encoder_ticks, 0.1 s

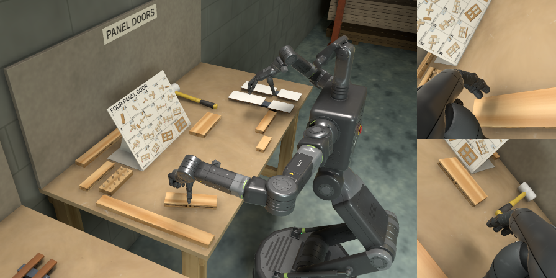R joints 50 60 -20 131 71 -95 31, 399 -253 152, 0 0 -100, 94 34 0, 96, tips 15 -12 123, 21 106 124, 4 106 125, -13 107 122, -28 104 102. L joints 81 87 -77 89 115 -62 -46, 434 479 73, 1 0 -100, -74 67 -1, 76, tips 15 -1 125, 24 -92 125, 7 -92 125, -10 -41 66, -21 -39 60. Torso joints 271. Base. Camera -135 1474 1100, 35 -74 -57, -90 -44 1
2622,2728,1818,3534,2860,962,2402,96,15,-12,123,21,106,124,4,106,125,-13,107,122,-28,104,102,2964,3041,1174,3065,3358,1338,1519,76,15,-1,125,24,-92,125,7,-92,125,-10,-41,66,-21,-39,60,271,0,0,2048

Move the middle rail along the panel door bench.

2622,2729,1819,3534,2860,962,2402,96,15,-12,123,21,106,124,4,106,125,-13,107,122,-28,104,102,2958,3018,1181,3036,3404,1277,1403,76,15,-1,125,24,-93,125,7,-92,125,-10,-41,66,-21,-39,60,271,0,0,2048
